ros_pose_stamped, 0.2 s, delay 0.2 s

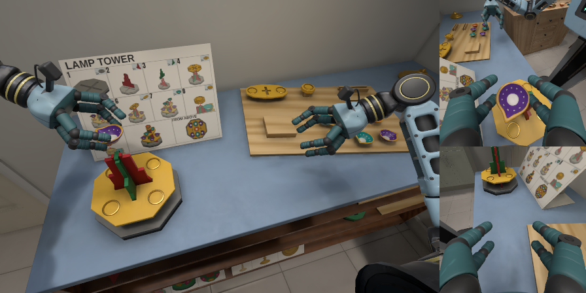R 424 -324 959, 21 79 -57, 97 -26 0, 64, tips 19 -40 131, 19 40 131, -19 40 131, -19 -40 131. L 488 115 1037, -32 -76 -57, -92 39 -1, 47, tips 19 31 131, 19 -32 131, -19 -32 131, -19 32 131. Base. Head -15 49. Camera 128 -22 1347, 63 -17 -76, -27 -96 0
right_pose: {position: {x: 0.4242, y: -0.3241, z: 0.9587}, orientation: {x: -0.703, y: -0.540, z: -0.367, w: 0.282}}
right_gripper: {position: 0.0635}
right_thumb: {thumb_x: 0.0186, thumb_y: -0.0402, thumb_z: 0.1313}
right_index: {index_x: 0.0186, index_y: 0.0395, index_z: 0.1313}
right_middle: {middle_x: -0.0186, middle_y: 0.0402, middle_z: 0.1311}
right_ring: {ring_x: -0.0186, ring_y: -0.0405, ring_z: 0.1308}
left_pose: {position: {x: 0.4881, y: 0.1154, z: 1.0372}, orientation: {x: 0.487, y: -0.740, z: 0.260, w: 0.384}}
left_gripper: {position: 0.0472}
left_thumb: {thumb_x: 0.0186, thumb_y: 0.0315, thumb_z: 0.1307}
left_index: {index_x: 0.0186, index_y: -0.0320, index_z: 0.1314}
left_middle: {middle_x: -0.0186, middle_y: -0.0318, middle_z: 0.1309}
left_ring: {ring_x: -0.0186, ring_y: 0.0317, ring_z: 0.1310}
base: {forward: 0.0000, left: 0.0000, turn_left: 0.000}
head: {pan: -0.270, tilt: 0.860}

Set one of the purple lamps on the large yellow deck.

right_gripper: {position: 0.0637}
right_thumb: {thumb_x: 0.0186, thumb_y: -0.0404, thumb_z: 0.1313}
right_index: {index_x: 0.0186, index_y: 0.0398, index_z: 0.1313}
right_middle: {middle_x: -0.0186, middle_y: 0.0401, middle_z: 0.1312}
left_pose: {position: {x: 0.5059, y: 0.1636, z: 0.9533}, orientation: {x: 0.447, y: -0.766, z: 0.236, w: 0.396}}
left_thumb: {thumb_x: 0.0186, thumb_y: 0.0316, thumb_z: 0.1313}
left_index: {index_x: 0.0186, index_y: -0.0323, index_z: 0.1309}
left_middle: {middle_x: -0.0186, middle_y: -0.0288, middle_z: 0.1309}
left_ring: {ring_x: -0.0186, ring_y: 0.0300, ring_z: 0.1303}
base: {forward: 0.0000, left: 0.0001, turn_left: 0.000}
